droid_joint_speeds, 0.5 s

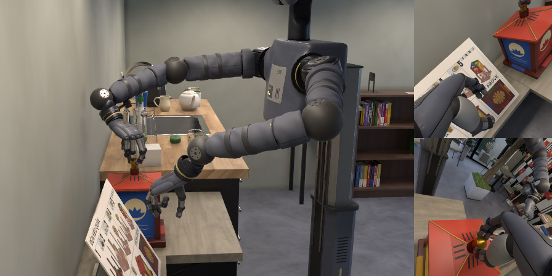R joints 86 13 -105 44 -41 86 72, 573 -61 267, -5 6 -100, -67 74 8, 21, tips 16 30 124, 24 66 125, 6 66 125, -10 40 64, -21 39 57. L joints 69 65 -92 103 75 -34 14, 521 250 203, -7 -12 -99, -87 50 0, 44, tips 15 -17 124, 23 -76 126, 6 -77 126, -10 -40 66, -22 -39 59. Torso joints 875. Base. Camera 770 1583 735, -25 -94 -23, -97 26 1

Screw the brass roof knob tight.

[0.06, 0.33, -0.03, 0.57, 0.00, -0.65, 0.65, 0.94, 0.000, 0.004, -0.001, 0.000, -0.004, -0.001, 0.000, -0.006, -0.001, 0.000, 0.000, -0.008, 0.000, 0.000, -0.007, 0.00, 0.00, 0.00, 0.00, 0.00, 0.00, 0.00, 0.55, 0.000, 0.000, 0.000, 0.000, 0.000, 0.000, 0.000, 0.000, 0.000, 0.000, 0.000, 0.000, 0.000, 0.000, 0.000, 0.000, 0.000, 0.000, 0.000]
